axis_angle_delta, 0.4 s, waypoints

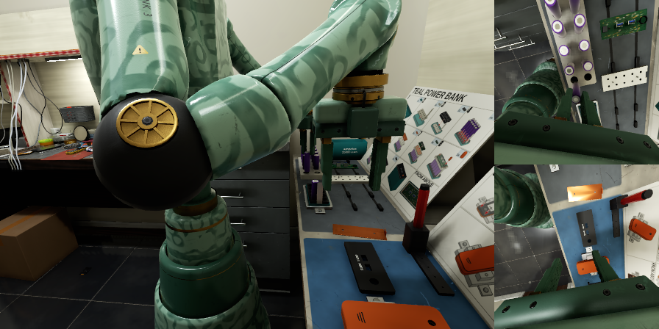R 315 -288 176, 0 0 -100, 99 -13 0, 57. L 344 144 95, 1 1 -100, 83 -55 1, 17. Base. Camera 173 -648 338, -3 94 -33, 100 1 -6

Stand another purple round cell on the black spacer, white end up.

right position: 0.0 -0.1 0.0; rotation: 0.63 -0.77 -0.08 0.1
left position: 0.5 -8.6 0.5; rotation: -0.03 0.06 -1.00 9.0; gripper: 0.7
base: 0.0 0.0 0.0
